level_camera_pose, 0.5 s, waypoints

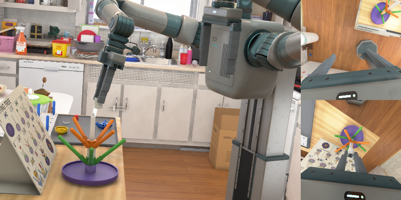R -144 355 1547, -22 97 -13, 44 -2 -90, 27. L 203 177 1311, 0 100 0, -42 0 91, 128. Camera 1519, 2 22 98, 100 -9 0
R464589637478597487544498410027 L551544578500600500458500591128

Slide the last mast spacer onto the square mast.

R465590634477596487543498410000
